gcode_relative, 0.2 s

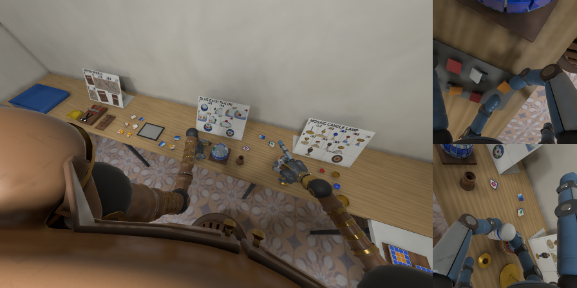R 571 -228 253, 65 37 -67, 50 -87 0, 26, tips 0 -22 178, 127 0 173, 0 24 179, -116 0 177. L 572 334 23, 0 0 -100, -33 -94 0, 30, tips 0 24 163, 146 0 157, 0 -25 163, -139 0 164. Base. Head 18 57. Camera 101 20 1040, 51 17 -84, 31 -95 0

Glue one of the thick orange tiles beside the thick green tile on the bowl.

T1 G91 G1 X0.0 Y0.0 Z0.0 A0.0 B0.0 C0.0 S11.4
T2 G91 G1 X-0.6 Y0.0 Z-5.8 A0.0 B0.0 C0.0 S29.4
T2 M100 (ring) -3.4 0.0 -2.5
